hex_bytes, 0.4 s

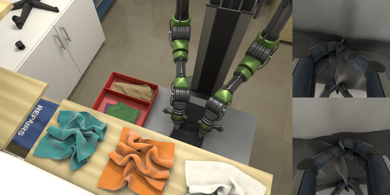R 99 1167 467, 12 99 5, 38 -9 92, 0, tips 0 -7 142, 12 10 145, -12 9 145. L 213 1167 421, -6 99 13, -39 9 -92, 1, tips 0 7 142, 12 -11 144, -12 -10 145. Base. Camera 1183, -7 88 48, 100 8 0

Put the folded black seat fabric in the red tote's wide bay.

7ED80C7AA8187F17FDFFA8008167F78007EC7F98007F08007F87F979C800800800FFF8007F47FC80080C8018008147F9800800800
